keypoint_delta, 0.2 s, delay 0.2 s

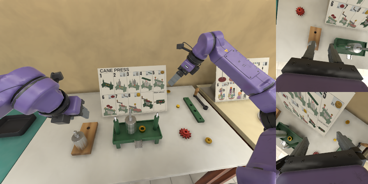R 197 286 496, -36 89 28, 60 0 80, 94. L -221 311 269, -4 88 47, 100 -1 9, 44. Base. Camera 539, 0 60 80, 100 0 0

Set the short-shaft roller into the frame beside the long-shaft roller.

R500500500 L454537496499501497499500497 B500500500
